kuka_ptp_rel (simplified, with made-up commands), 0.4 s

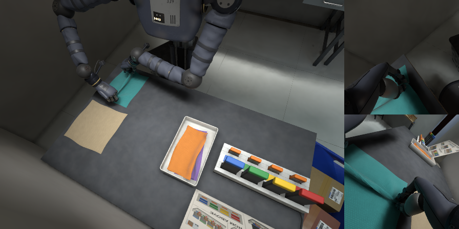R joints 21 71 -64 106 -81 35 110, 338 -273 16, 0 1 -100, 19 98 1, 0, tips 14 32 125, 23 46 124, 5 47 125, -10 41 58, -21 41 53. L joints 32 -9 -100 92 31 -57 4, 136 -251 33, 0 0 -100, 20 98 0, 0, tips 14 -43 123, 23 -56 125, 6 -57 124, -10 -43 56, -22 -42 51. Torso joints 796. Base. Camera 773 282 891, -43 -21 -88, -32 94 -6

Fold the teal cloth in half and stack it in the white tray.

R: PTP_REL {A1 0.71, A2 1.51, A3 0.43, A4 2.16, A5 -0.27, A6 0.66, A7 1.73}
R: SET_thumb({thumb_x -0.1, thumb_y 1.3, thumb_z -0.3})
R: SET_ring({ring_x 0.0, ring_y 0.5, ring_z -1.0})
L: PTP_REL {A1 0.22, A2 -0.02, A3 0.22, A4 0.86, A5 0.04, A6 -0.81, A7 0.34}
